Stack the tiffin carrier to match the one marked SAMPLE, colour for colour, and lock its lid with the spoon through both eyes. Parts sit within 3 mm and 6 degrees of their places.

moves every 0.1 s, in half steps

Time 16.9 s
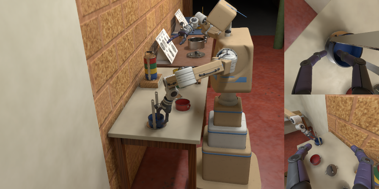C526 R544644741432542440438510578107t500438646i500561647e623645815 L507731624467593515455471584025t500521645i500480646e541637568

R524552566492520469500t500506500i500489500 L537448471498500501500
R524560574491524465500t500505500i500488500 L539458447497498503500
R526564580492526463500t500506500i500488500 L518466427494498506500e551488443
R526564580492528463500t500507500i500488500 L491470415492498509500e553492445
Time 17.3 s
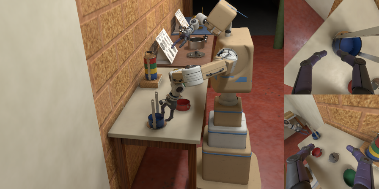C526 R548655755434553447453526584089t500444646i500550647e637643817 L513723617465593514455471584025t500521645i500480646e549634558

R526562578493530465500t500508500i500488500 L472476416492498509500
R526566580493534465500t500508500i500488500 L472478421494498508500
R528564577494532468500t500508500i500488500 L477482438496498506500
R528564579494534470500t500508500i500488500 L484484451496498506500
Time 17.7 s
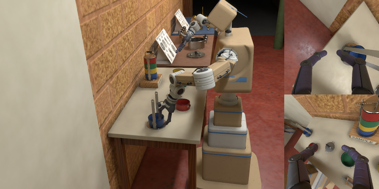C526 R554671774439568458484541590062t500455646i500534647e648638816 L507718599460591509456472585025t500521645i500480646e560635548

R526564580494536470500t500508500i500488500 L488488464496500506500
R526566580495538472500t500511500i500495500 L492492475
R526564578496538474500t500512500i500495500 L496494489
R526564580496540474500t500512500i500496500
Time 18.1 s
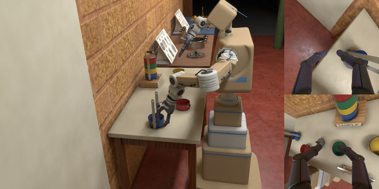C526 R559685791444578470516545588040t500468646i500524647e652634815 L505716593457590507456472586025t500521645i500480646e563636546

R528564579496540476500t500508500i500499500 L502498499
R528566579499540477500t500505498i500489497
R526564578499542479500t500504500i500499500
R526566578499544479500t500505499i500493498
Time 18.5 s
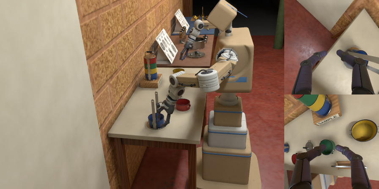C526 R564699808451586483548543577024t500477645i500517645e652635815 L505716593457590507456473586025t500521645i500480646e563636546

R526564578503544482500t500511497i500486495
R526564578503544484500t500501500i500499500
R524562572504542486500t500497502i500507503
R521556569503538489500
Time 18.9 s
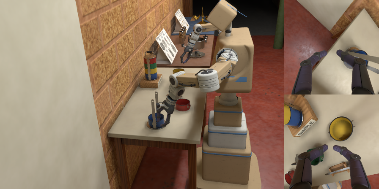C526 R569713824459591497573535559017t500481645i500514645e650638815 L505716593457590507456473586025t500521645i500480646e563636546

R519546557503534491500t500498501i500506502
R515536546504528492500
R510526530505520496500
R506514519504512499500
